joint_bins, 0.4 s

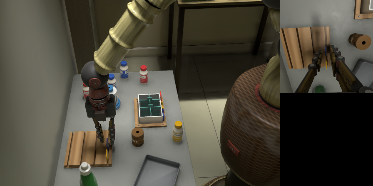R joints 21 30 31 82 1 38 -87, 596 -214 68, -3 2 -100, -91 41 3, 22. Torso joints 282. Base. Camera 797 497 914, -32 -68 -66, -90 44 -2

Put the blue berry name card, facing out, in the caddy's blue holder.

128 134 130 125 128 124 127 37 128 128 128 128
